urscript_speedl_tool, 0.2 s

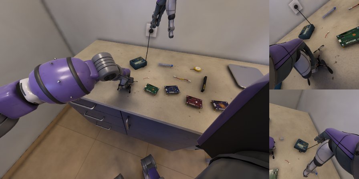R 107 132 415, 0 100 0, -46 0 89, 96, tips 15 -12 123, 21 106 124, 4 106 125, -13 107 122. L -46 372 327, 1 100 1, -28 1 -96, 0, tips 17 -40 105, 20 -50 106, 7 -45 63, -10 -43 56. Camera 1189, 0 78 62, 100 0 0

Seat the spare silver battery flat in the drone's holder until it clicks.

speedl(in_tool([0.000, 0.000, 0.000, 0.00, 0.00, 0.00]), a=5) # right
rq_move(0) # right
set_thumb([0.000, 0.000, 0.000]) # right
set_index([0.000, 0.000, 0.000]) # right
set_middle([0.000, 0.000, 0.000]) # right
set_ring([0.000, 0.000, 0.000]) # right
speedl(in_tool([0.002, 0.001, -0.015, 0.00, 0.00, 0.00]), a=5) # left
rq_move(255) # left
set_thumb([0.000, 0.000, 0.000]) # left
set_index([0.000, 0.000, 0.000]) # left
set_middle([0.000, 0.000, 0.000]) # left
set_ring([0.000, 0.000, 0.000]) # left
